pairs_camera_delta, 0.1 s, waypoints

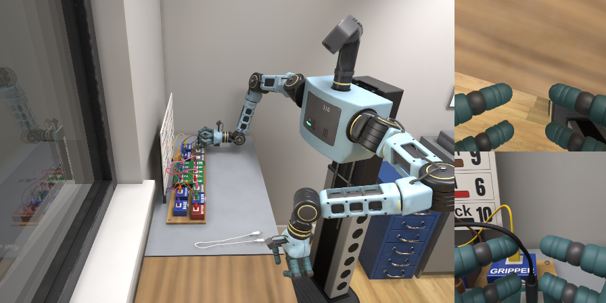R -159 -80 1721, -100 -3 -9, -6 -47 88, 15, tips 19 -16 109, 19 15 108, -19 15 108, -19 -15 108. L 163 327 911, -15 89 44, -36 -46 81, 27, tips 19 22 109, 19 -21 109, -19 -22 109, -19 21 109. Base. Camera 854, 4 -88 -48

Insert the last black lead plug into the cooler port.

R: position x=+20 y=+1 z=+0 rotation rx=-0.1 ry=-0.3 rz=+0.4 grip=+13 thumb thumb_x=+0 thumb_y=-5 thumb_z=+0 index index_x=+0 index_y=+7 index_z=+1 middle middle_x=+0 middle_y=+7 middle_z=+1 ring ring_x=+0 ring_y=-7 ring_z=+1 | L: position x=+1 y=+0 z=+0 rotation rx=+0.0 ry=+0.0 rz=+0.1 grip=+1 thumb thumb_x=+0 thumb_y=+0 thumb_z=+0 index index_x=+0 index_y=-1 index_z=+0 middle middle_x=+0 middle_y=-1 middle_z=+0 ring ring_x=+0 ring_y=+0 ring_z=+0
